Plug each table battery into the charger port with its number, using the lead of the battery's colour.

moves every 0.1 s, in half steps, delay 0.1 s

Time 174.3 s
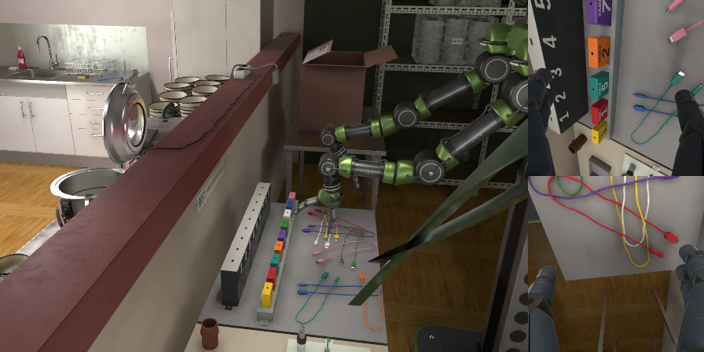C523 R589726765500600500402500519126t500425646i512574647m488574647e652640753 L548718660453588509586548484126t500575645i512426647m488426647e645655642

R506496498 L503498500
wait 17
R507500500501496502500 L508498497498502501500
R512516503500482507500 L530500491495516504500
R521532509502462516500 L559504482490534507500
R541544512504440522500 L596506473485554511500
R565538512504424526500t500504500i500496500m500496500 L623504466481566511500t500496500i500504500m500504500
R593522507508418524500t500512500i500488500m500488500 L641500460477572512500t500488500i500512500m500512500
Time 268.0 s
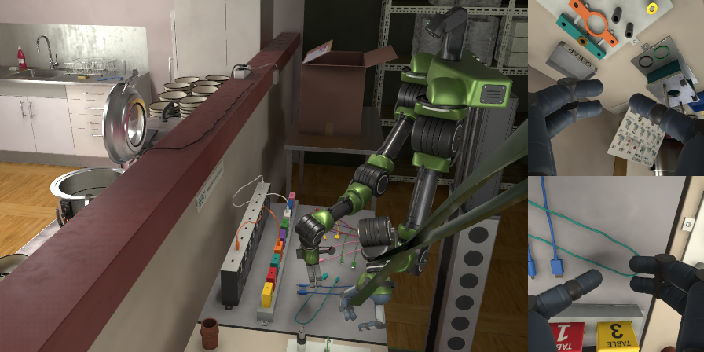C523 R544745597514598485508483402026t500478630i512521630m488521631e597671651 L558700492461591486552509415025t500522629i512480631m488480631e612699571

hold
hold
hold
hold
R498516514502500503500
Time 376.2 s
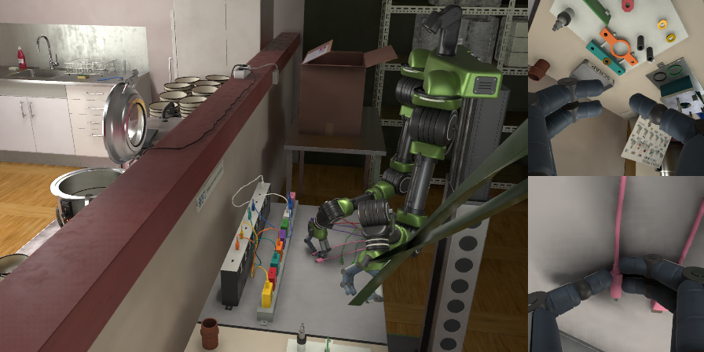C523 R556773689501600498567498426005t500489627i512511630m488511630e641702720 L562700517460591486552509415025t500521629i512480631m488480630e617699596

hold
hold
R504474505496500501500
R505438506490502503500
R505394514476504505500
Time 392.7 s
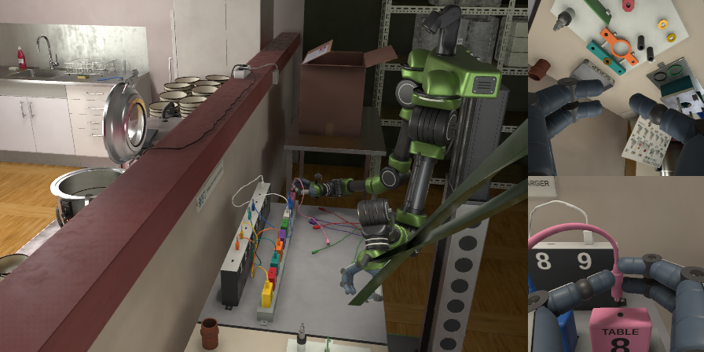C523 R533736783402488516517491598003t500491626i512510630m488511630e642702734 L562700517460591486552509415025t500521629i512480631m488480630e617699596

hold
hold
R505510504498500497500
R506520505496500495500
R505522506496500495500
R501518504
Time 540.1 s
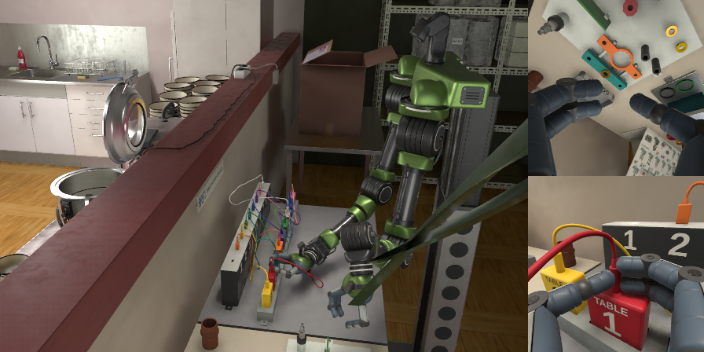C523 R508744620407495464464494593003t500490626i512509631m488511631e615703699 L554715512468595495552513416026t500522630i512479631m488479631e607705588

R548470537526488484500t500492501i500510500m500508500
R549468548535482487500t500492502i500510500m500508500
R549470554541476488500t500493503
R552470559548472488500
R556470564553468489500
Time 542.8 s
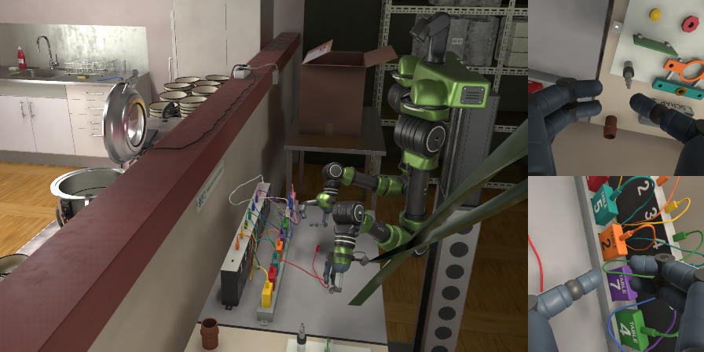C523 R545730687429555457432429520025t500479630i512521631m488520631e657705714 L551719560479598505492504400026t500522630i512479631m488479631e631706611

R540492651545494507500 L497532650499564491500
R541490653545496505500 L499536649498564494500
R541488650545496505500 L500538648498564494500
R544488651546496502500 L505540647499564496500
R547486648546494499500 L506542646499564496500
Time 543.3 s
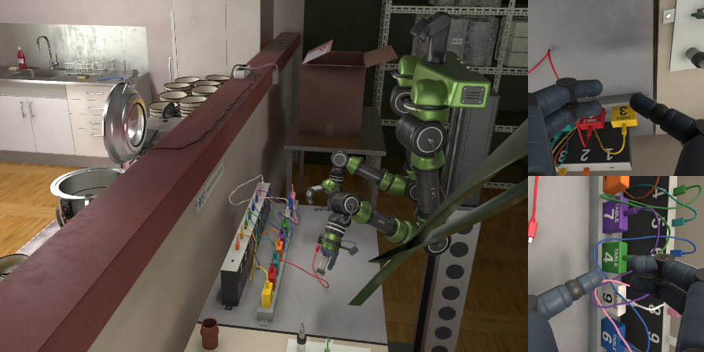C523 R553729719428563472435424495025t500479630i512521631m488520631e660704706 L551726591489599510450503413026t500522630i512479631m488479631e645704606

R549482650545494497500 L509544646500564497500
R550478649543494494500 L511544645500564497500
R550476649541494492500 L512542644500562497500
R552472647541494488500 L515542644499562498500
R553470646539496486500 L515540644500562500500
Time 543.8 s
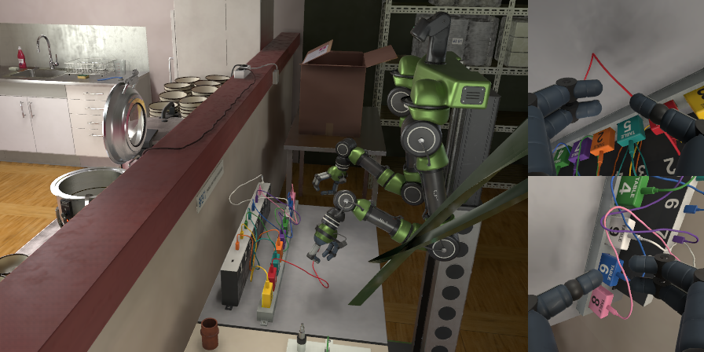C523 R563725749431571488434431470025t500478630i512521631m488520631e653705702 L553735620496599511417503444026t500522630i512479631m488479631e646703595

R557468644537496486500 L516540646500562500500
R558464643536496484500 L516540646501560502500
R560462642534496483500 L516538646501560502500
R560460642532496479500 L516538646500560503500
R562460640531496478500 L515538647500558503500
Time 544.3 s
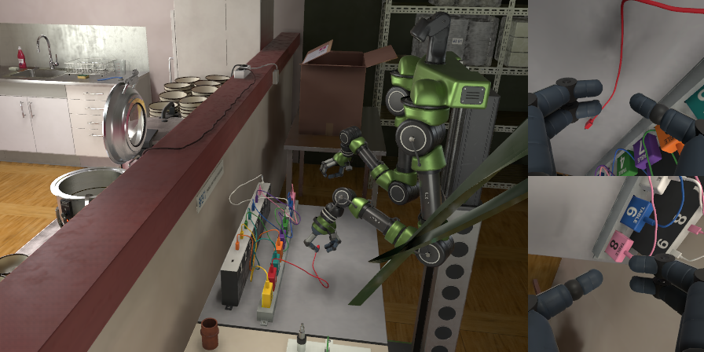C523 R573719775438578503430446454025t500478630i512521631m488520631e644707707 L556742646500599510402502480026t500522630i512479631m488479631e638704591

R560456642529494479500 L513540648498558504500
R562454640528494477500 L509540646498556504500
R560452639528494477500 L507544640498556504500
R562450638527496476500 L505548634495554504500
R561448636527496476500 L502558619494552502500
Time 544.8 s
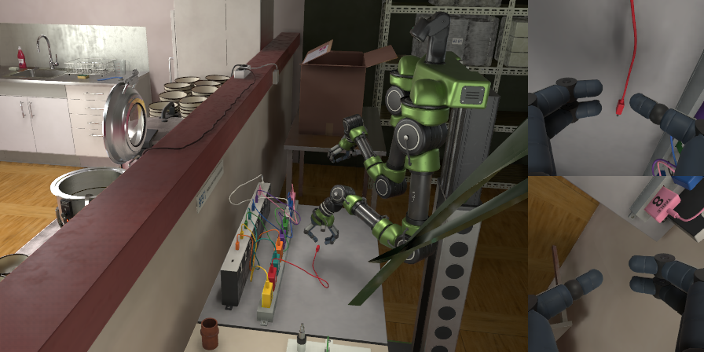C523 R586711804449585516426467442025t500478630i512521631m488520631e634707722 L558750676501600507402500520026t500522630i512479631m488479631e625707599

R560448632524496475500 L499568604491548501500
R554454616521496478500 L494570578490540500500
R546460595519496482500 L494564553492532499500
R530474559513498488500 L495544528494520499500
L498522511
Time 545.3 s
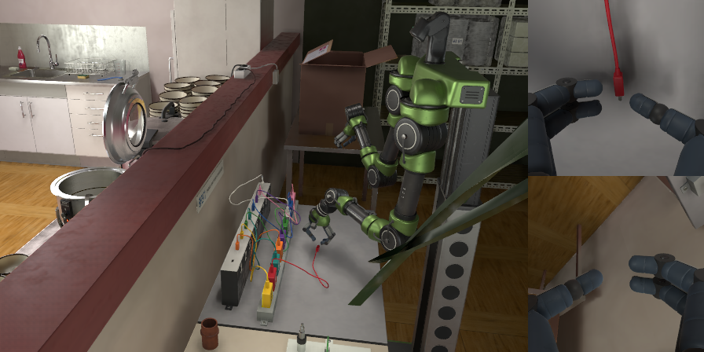C523 R597702831463588528424488436025t500478630i512521631m488520631e628703740 L558763696502600499414502551026t500522630i512479631m488479631e616707613

R506492505
hold
hold
hold
hold
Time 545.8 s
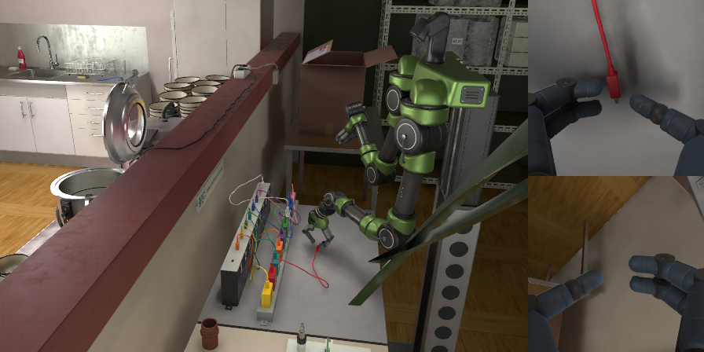C523 R600700834465588531424493435025t500478630i512521631m488520631e628703742 L558766697502600498416503554026t500522630i512479631m488479631e615707614

hold
R501500494 L500500497
L501500494
hold
hold
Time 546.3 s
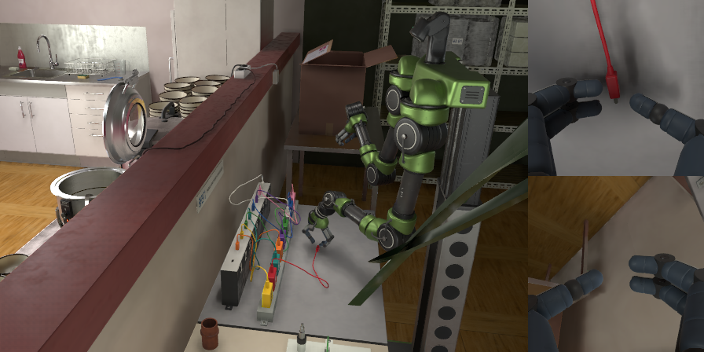C523 R599700834465588531424493436025t500478630i512521631m488520631e628703741 L558767697502600498416503554026t500522630i512479631m488479631e615707614

L502498499
hold
hold
L501502494501488502500
L500506490501476502500
L501510487501466502500
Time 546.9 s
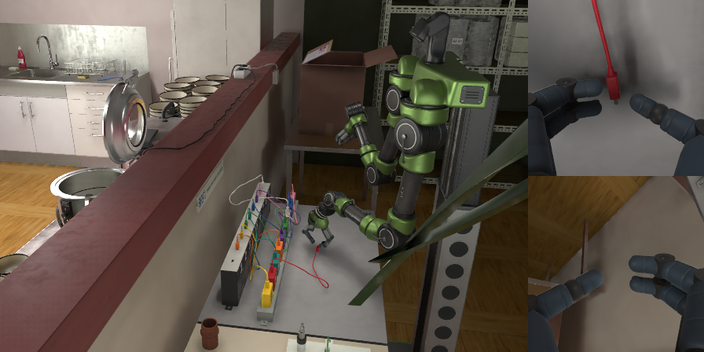C523 R599700834465588531424493436025t500478630i512521631m488520631e628703741 L558767697502600499413502550026t500522630i512479631m488479631e615707614

L501512487500464500500
L499518491500474500500
L496524495
L491518501
L486508505
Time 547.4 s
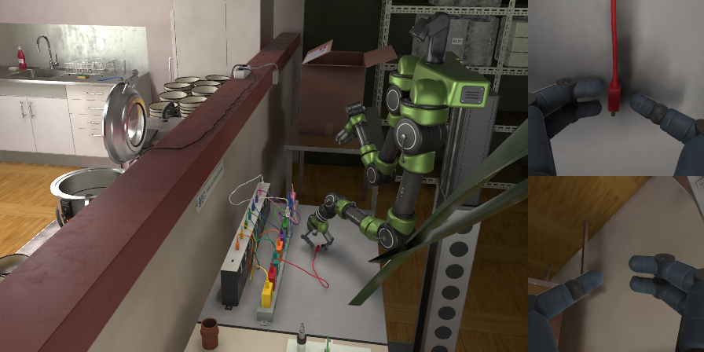C523 R599700834465588531424493436025t500478630i512521631m488520631e628703741 L557770695502600499406503535026t500522630i512479631m488479631e615707615

L482498506
L482494506
L481494504
L482492506
L482494506
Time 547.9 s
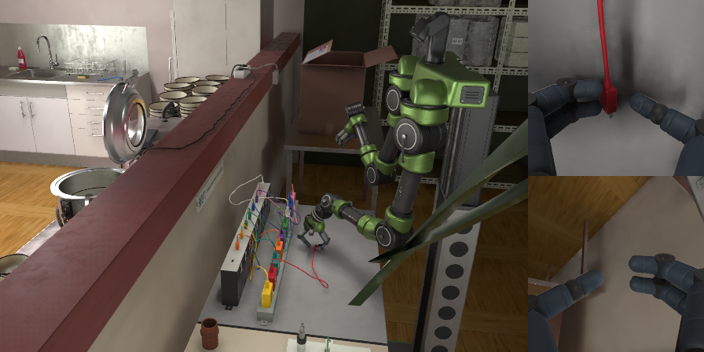C523 R599700834465588531424493436025t500478630i512521631m488520631e628703741 L553770697502600499406503535026t500522630i512479631m488479631e613706617

L486492505
L497484500
L510476493
L514478492
hold
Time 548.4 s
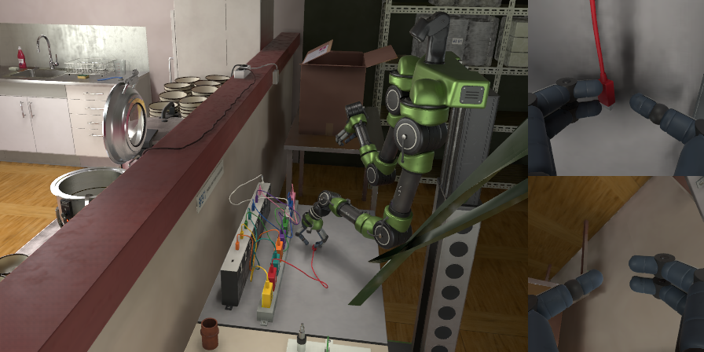C523 R599700834465588531424493436025t500478630i512521631m488520631e628703741 L552767697502600499406502535026t500522630i512479631m488479631e613706618

hold
hold
hold
hold
L509500496505500514500t500499500m500501500
L517500493509500526500t500497498i500502499m500502499
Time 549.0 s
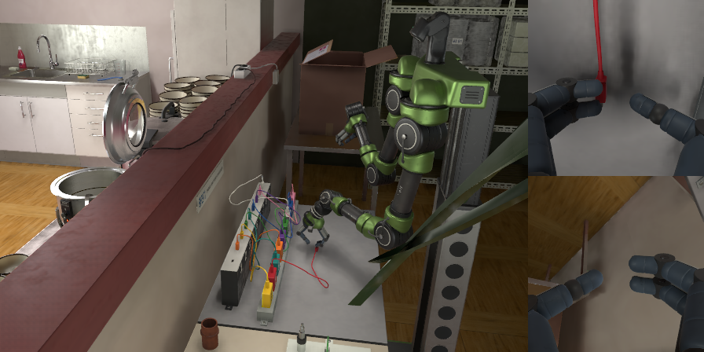C523 R599700834465588531424493436025t500478630i512521631m488520631e628703741 L553767697501600499406501535026t500522630i512479631m488479631e613706617

L522502489513500535500t500499500i500501500m500501500
L523504488514500539500t500498499i500502499m500502499
L523504488515500541500t500498501i500503500m500502500
L525504490515500541500t500499500i500501500m500501500
L525504490515500541500t500499501i500502501m500502501
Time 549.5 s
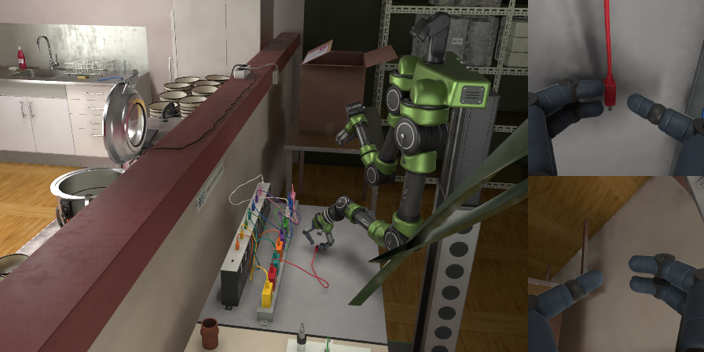C523 R599700834465588531424493436025t500478630i512521631m488520631e628703741 L556767696477597507409476534021t500519629i512482630m488481630e619707608

L523506491512502538500t500498499i500501500m500501500
L517516493510502527500t500500501i500499500m500500501
L509524496i500501500m500501500
L499522498i500500501
L491512501
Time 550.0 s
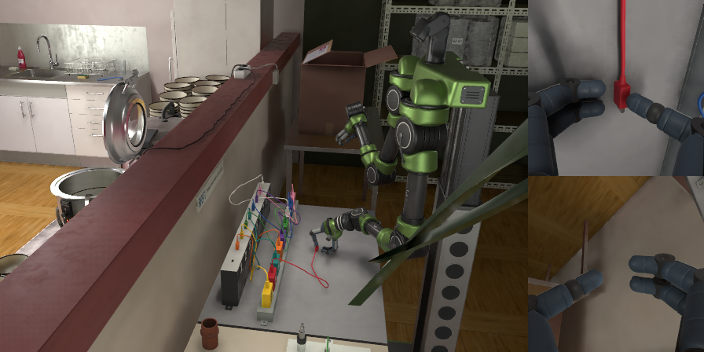C523 R599700834465588531424493436025t500478630i512521631m488520631e628703741 L559770695458590515416456532019t500519630i512482630m488483631e622707601

L487508502m500499500
L484508502t500495499i500504500m500503500
L486508501t500494499m500504500
Li500504501m500504501
Lt500495500i500504501m500503501
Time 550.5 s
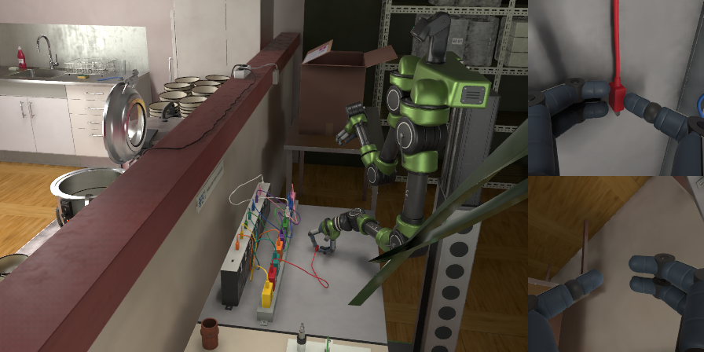C523 R600700834465588531424493436025t500478630i512521631m488520631e628703741 L557770696459590515416456532011t500515629i512486630m488487629e621707602

Lt500501500i500504501m500504501
Li500499500
Lt500499500i500500499m500499500
Lt500496499i500500499m500499500
Lt500494498i500501500m500500499
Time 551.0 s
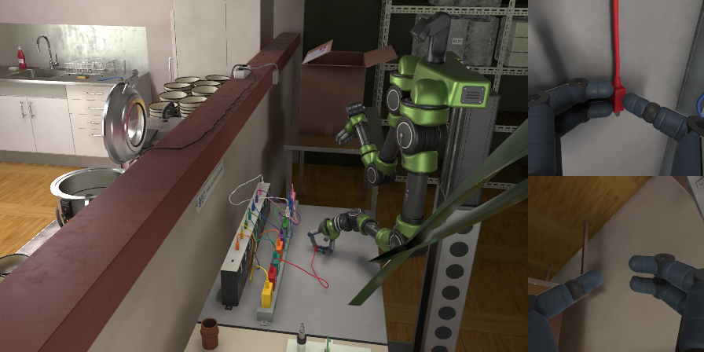C523 R599700834465588531424493436025t500478630i512521631m488520631e628703741 L557770696458590515416456532007t500514629i512489630m488489630e621707602

hold
Lt500496498i500502500m500502499
hold
hold
L494508499493500487500
L490510500490500475500
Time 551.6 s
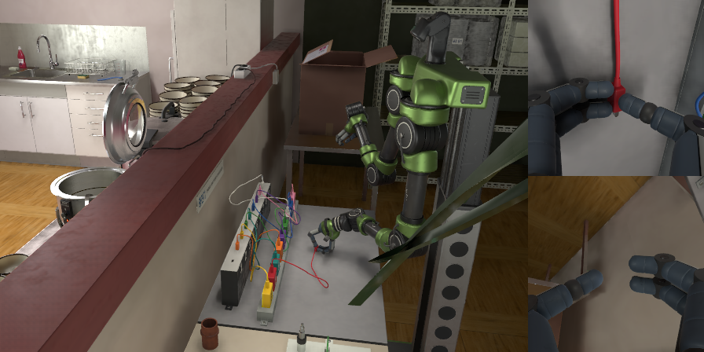C523 R599700834465588531424493436025t500478630i512521631m488520631e628703741 L557770696459590514416456532004t500511627i512489630m488490630e621707603

L486512501486500463500t500497499i500503499m500502499
L486514501485500459500
L486516501487500458500
L486520501487500458500
L487522499486500456500
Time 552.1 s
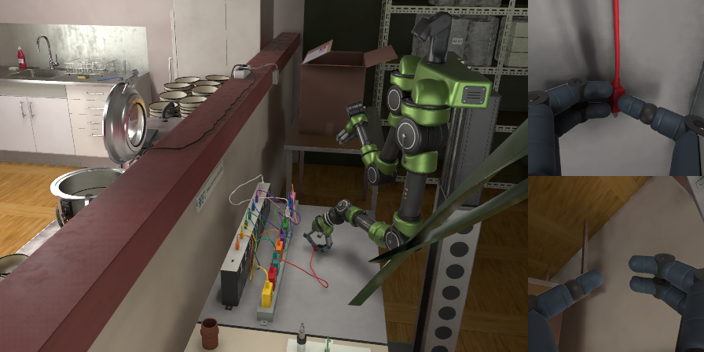C523 R600700834465588531424493436025t500478630i512521631m488520631e628703741 L555770696480598507409479535005t500511626i512488630m488488629e619707608

L490524500485500459500t500498500i500503499
L493524497488500469500t500499500i500502500m500502500
Lt500501500i500500501m500500501
Lt500502500i500498502m500498502
Li500496503m500496503
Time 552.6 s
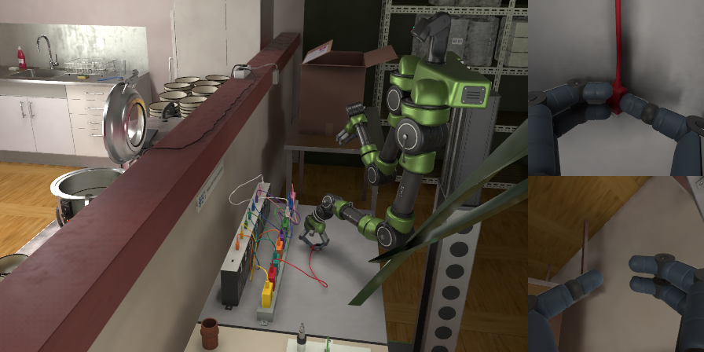C523 R600700834465588531424493436025t500478630i512521631m488520631e628703741 L554771697501600500406502535008t500514627i512488626m488489626e613706617

Lt500500499
hold
Li500497504m500497504
Lt500499500i500497505
Lt500499500i500497505m500497505
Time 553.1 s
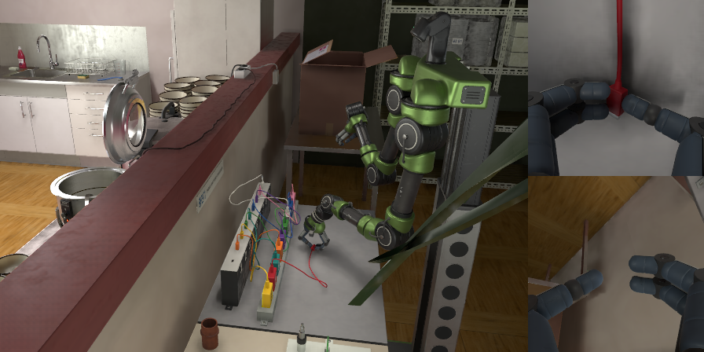C523 R600700834465588531424493436025t500478630i512521631m488520631e628703741 L554772697502600499406502535011t500514626i512486627m488486627e613706617

Lt500503503i500496504m500496504
Lt500502503i500500501m500499502
Lt500501502i500502499m500501501
Lt500498500m500503499
Lt500498500i500503499m500504499
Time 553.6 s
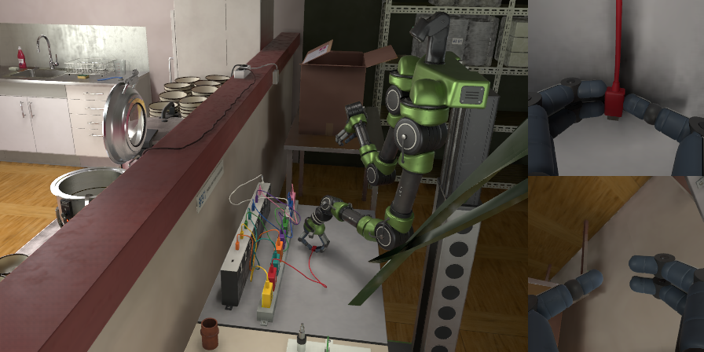C523 R599700834465588531424493436025t500478630i512521631m488520631e628703741 L554773697502600499406502535015t500515627i512483630m488483630e613706617

Lt500497499i500503499
Lt500496499i500504499
Lt500495498m500504499
Lm500504498
Lt500494497i500505498m500505498
hold
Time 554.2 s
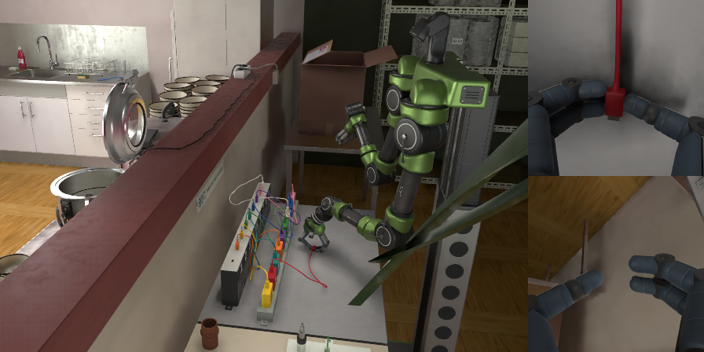C523 R599700834465588531424493436025t500478630i512521631m488520631e628703741 L554773696502600499406502535013t500514627i512484630m488484630e613706617

Lt500493496i500506498m500506498
hold
L503494498503500498500
L502468496509494496500t500492495i500506498m500507497
L501436492521484492500
L499404481540468484500t500491495i500508497
L498388470557456474500
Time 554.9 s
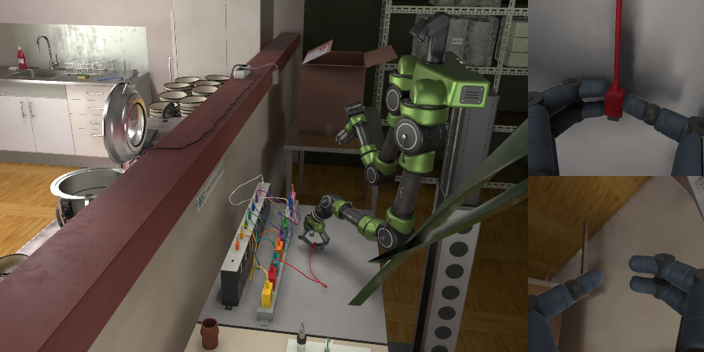C523 R599700834465588531424493436025t500478630i512521631m488520631e628703741 L554768696505600506405503531013t500513626i512483631m488484630e614707615

L494376460569446465500t500491495i500509496m500509496
L485372454571442461500
L475370451571440459500t500490494
L467372450570440457500
L458376449571442454500t500489493i500510495m500510495
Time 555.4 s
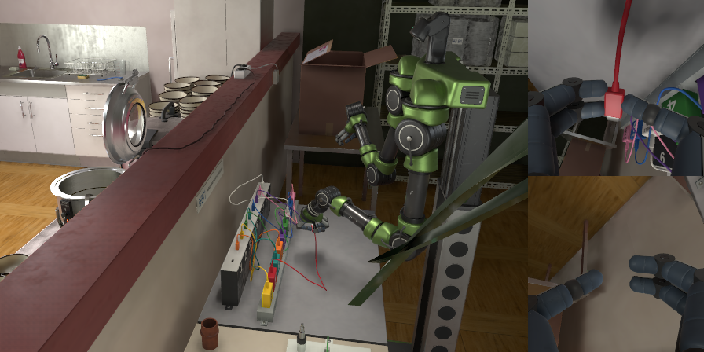C523 R599700834465588531424493436025t500478630i512521631m488520631e628703741 L551742689516582555402521497012t500513626i512484631m488484630e622707603

L450380447569442453500
L441388446570444450500t500488493i500511495m500511495
L432394443571446449500
L424400439573448447500t500488492i500512494m500512494
L416402437573450447500
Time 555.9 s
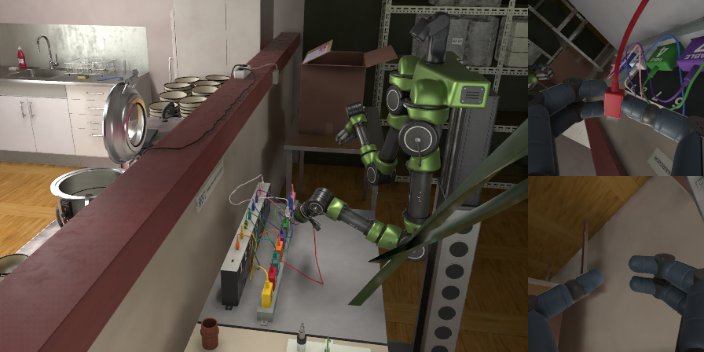C523 R599700834465588531424493436025t500478630i512521631m488520631e628703741 L540718680507540591422559480012t500512626i512483631m488484631e627707602

L412404433573452447500
L408404431573454447500
L409406428573458450500
L410408427574460452500
L411408424577462452500
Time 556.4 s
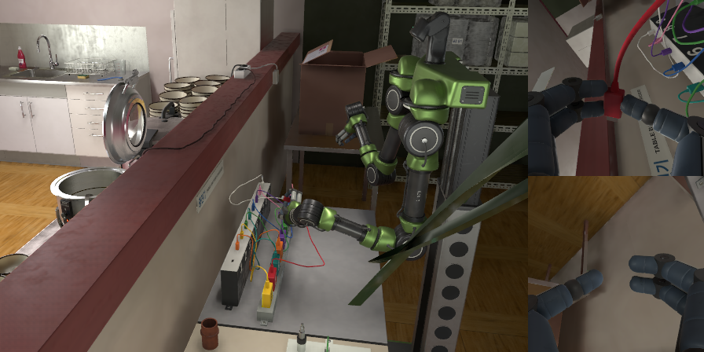C523 R599700834465588531424493436025t500478630i512521631m488520631e628703741 L520697667481492598454589499011t500512625i512483631m488484631e623707605

L413412420578462451500
L413420417581464449500
L413434417583464448500
L414458414582466443500
L414486414581468442500
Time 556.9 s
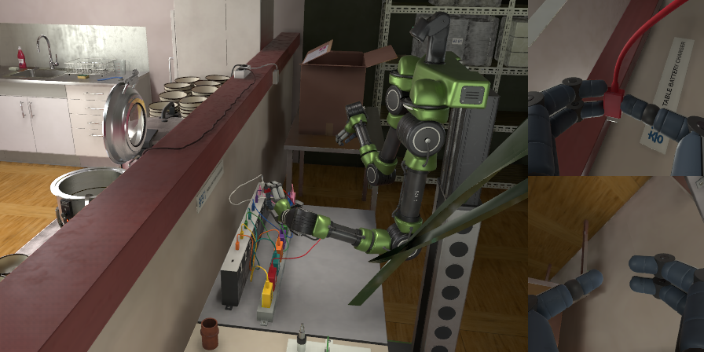C523 R599700834465588531424493436025t500478630i512521631m488520631e628703741 L501680650447456573483589542011t500512625i512483631m488484631e618707605

L414524411579470438500
L418558414575472436500
L426588418568474437500
L436606425562476438500
L448618431557476442500
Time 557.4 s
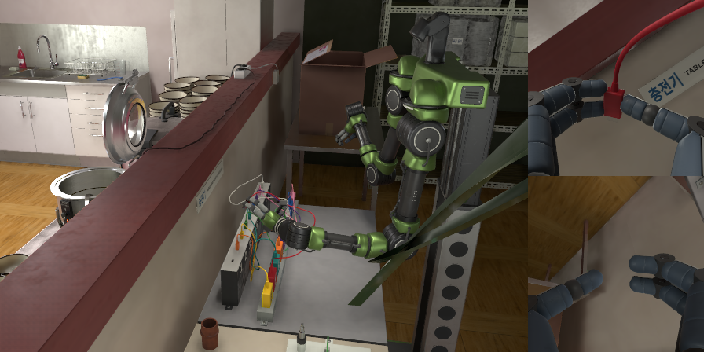C523 R599700834465588531424493436025t500478630i512521631m488520631e628703741 L483688632416458534504558581011t500512625i512483631m488484631e615707605

L454626437555478443500
L464632442555478443500
L469630451556478445500t500488493m500513493
L476616460554478449500
L485592472548482458500
